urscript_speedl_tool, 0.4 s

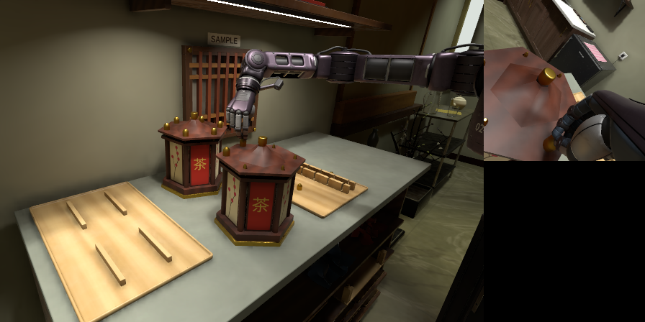R 18 219 728, 0 100 0, -30 0 -95, 0, tips 13 39 101, 20 46 104, 5 44 103, -8 34 54, -18 33 48. Base. Camera 446, 2 37 93, 100 -6 0

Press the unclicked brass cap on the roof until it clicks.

speedl(in_tool([0.005, -0.003, 0.028, 0.00, 0.00, 0.00]), a=5)
rq_move(255)
set_thumb([-0.005, -0.031, 0.015])
set_index([0.001, 0.013, 0.006])
set_middle([0.000, 0.013, 0.007])
set_ring([0.000, 0.000, -0.006])
set_little([0.000, 0.000, -0.005])
set_base([0.000, 0.000, 0.000])
